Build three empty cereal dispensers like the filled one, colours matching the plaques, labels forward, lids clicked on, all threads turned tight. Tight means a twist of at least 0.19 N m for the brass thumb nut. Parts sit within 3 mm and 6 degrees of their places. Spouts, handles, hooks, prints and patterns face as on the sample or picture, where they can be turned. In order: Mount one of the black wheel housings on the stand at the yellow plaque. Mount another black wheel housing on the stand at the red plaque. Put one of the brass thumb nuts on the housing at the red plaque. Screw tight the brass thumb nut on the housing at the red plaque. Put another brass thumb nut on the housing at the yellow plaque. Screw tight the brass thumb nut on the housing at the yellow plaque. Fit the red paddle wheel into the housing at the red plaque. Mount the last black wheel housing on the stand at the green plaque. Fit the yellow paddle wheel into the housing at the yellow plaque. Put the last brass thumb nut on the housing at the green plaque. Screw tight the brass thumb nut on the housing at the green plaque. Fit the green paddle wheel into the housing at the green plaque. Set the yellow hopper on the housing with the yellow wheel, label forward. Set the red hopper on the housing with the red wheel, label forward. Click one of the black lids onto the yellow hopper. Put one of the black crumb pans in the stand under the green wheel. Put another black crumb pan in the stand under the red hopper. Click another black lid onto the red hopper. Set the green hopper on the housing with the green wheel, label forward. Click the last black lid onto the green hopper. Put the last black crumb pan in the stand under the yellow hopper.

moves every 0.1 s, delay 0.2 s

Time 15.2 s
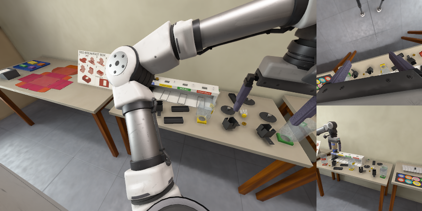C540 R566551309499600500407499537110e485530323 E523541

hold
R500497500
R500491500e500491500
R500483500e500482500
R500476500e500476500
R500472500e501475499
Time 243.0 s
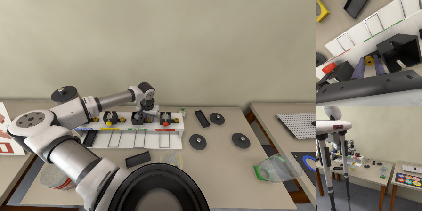C548 R486647357500600501404499526026e422571296 E501549

hold
hold
hold
hold
hold
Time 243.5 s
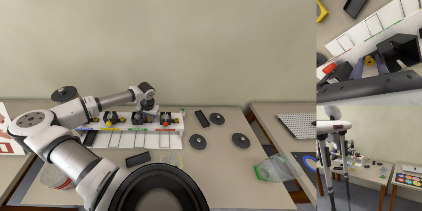C548 R486647357499600501404499527034e422570296 E501549

R500489500
R500478500
R499468500
R500466502500500500516
R507469508500500501500
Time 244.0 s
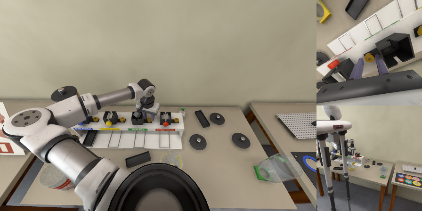C548 R486639357499600501404499527034e422566295 E501549

R515476516500500502500
R527486526500500503500
R535495533501500503500
R540505534501500504500
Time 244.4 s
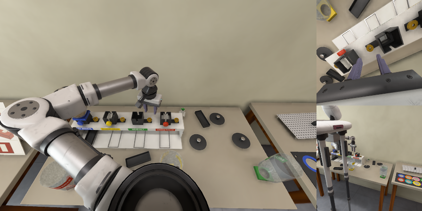C548 R490629361498600501404497527049e425562299 E501549

R541512533502500505500
R540519531502500506500
R539523530502500507500
R538526529502500507500
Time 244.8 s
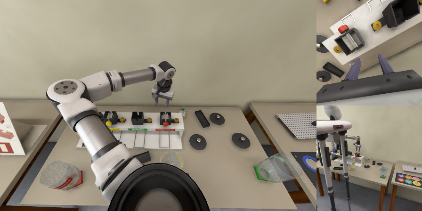C548 R508633377490599503404490527050e443562321 E501549

R538527528503500507500
R537530526503500507500
R537532525503500507500
R536533524502500506500
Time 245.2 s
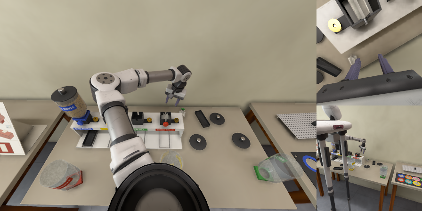C548 R522642387482598505406481527050e458565332 E501549

R535534524502500506500
R532534522502500505500
R529532519502500504500
R522526514502500503500
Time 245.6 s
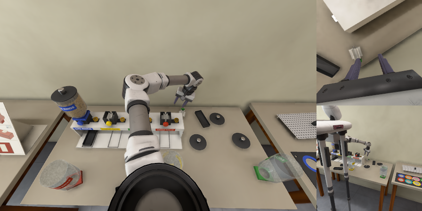C548 R537655397473596507408472526050e480573342 E501549

R514520510
R507511505
R502504502
hold
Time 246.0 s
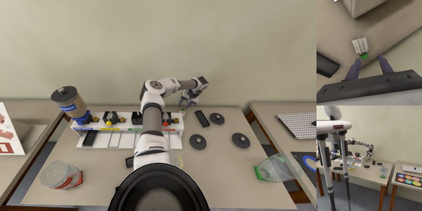C548 R545665403469595508409468525050e496581344 E501549

hold
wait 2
R499500501
hold
hold
